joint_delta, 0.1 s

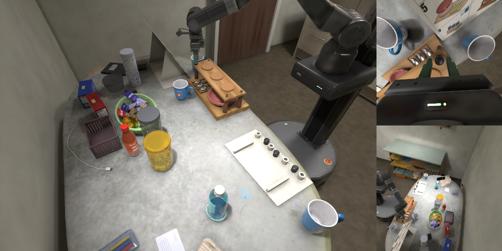R joints 31 65 50 0 65 -1, 602 -409 153, 0 0 -100, -51 -86 0, 36. Torso joints 514. Base. Camera 1053 553 748, -25 -64 -73, -91 41 -5

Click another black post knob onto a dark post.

R487469530500501480500
